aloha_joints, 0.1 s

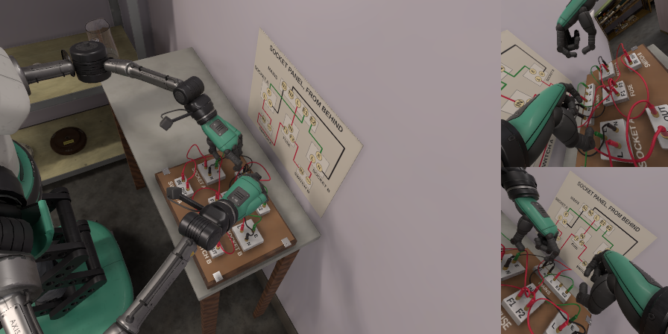R joints 138 88 -116 116 85 -32 12, 583 -300 165, 43 19 -88, 82 32 47, 5, tips 17 32 106, 18 62 108, 6 44 75, -10 40 66, -21 39 59. L joints 98 11 -75 74 86 -52 -12, 597 -158 104, 12 -19 -97, -33 92 -22, 36, tips 15 -12 112, 15 -82 113, 6 -44 75, -10 -41 66, -21 -39 59. Torso joints 152. Base. Camera 312 -644 900, 35 46 -82, 87 -48 10
[1.704, 0.193, -1.309, 1.291, 1.502, -0.900, -0.204, 0.38, 0.015, -0.012, 0.112, 0.015, -0.082, 0.113, 0.006, -0.044, 0.075, -0.010, -0.041, 0.066, -0.021, -0.039, 0.059, 2.417, 1.539, -2.032, 2.028, 1.477, -0.554, 0.203, 0.05, 0.017, 0.032, 0.106, 0.018, 0.062, 0.108, 0.006, 0.044, 0.075, -0.010, 0.040, 0.066, -0.021, 0.039, 0.059, 0.152, 0.000, 0.000, 0.000]

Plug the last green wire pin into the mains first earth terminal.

[1.757, 0.237, -1.319, 1.333, 1.521, -0.924, -0.140, 0.37, 0.015, -0.012, 0.112, 0.015, -0.083, 0.113, 0.006, -0.044, 0.075, -0.010, -0.040, 0.066, -0.021, -0.039, 0.060, 2.485, 1.359, -2.110, 2.056, 1.269, -0.620, 0.565, 0.05, 0.017, 0.032, 0.106, 0.018, 0.062, 0.108, 0.006, 0.044, 0.074, -0.010, 0.040, 0.067, -0.022, 0.039, 0.059, 0.152, 0.000, 0.000, 0.000]
